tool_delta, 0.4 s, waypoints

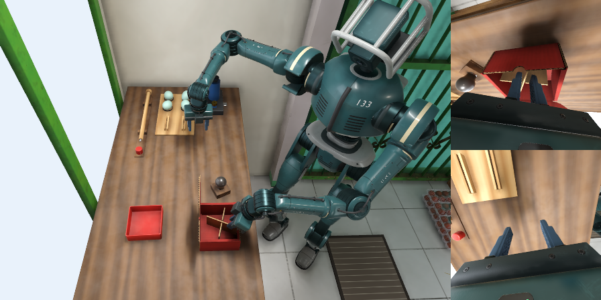R -70 941 968, -4 99 11, 99 2 14, 58. L 71 982 543, -40 90 16, -36 0 -93, 18. Base. Camera 1878, 4 74 67, 100 -5 0

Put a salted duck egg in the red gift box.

R648474521501529495500 L543490407488501472500 B500500500
